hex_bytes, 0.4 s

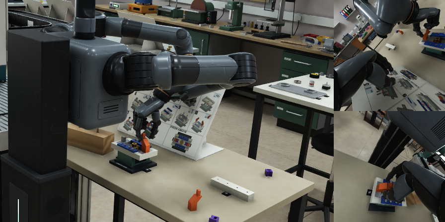R -25 609 1669, 0 100 -2, -88 -1 -47, 18, tips 16 22 123, 26 70 125, 6 44 74, -13 40 66. L 121 526 1897, 0 100 0, -44 0 90, 19, tips 17 -29 123, 25 -64 125, 6 -64 125, -13 -41 67. Base. Camera 734, 2 29 96, 100 -8 0

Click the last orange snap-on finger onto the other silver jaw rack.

80980C5FD800800800CEA8008008008008008008007F8813800800800800800800800800800CD8800800800800800800800800800800800800800800800
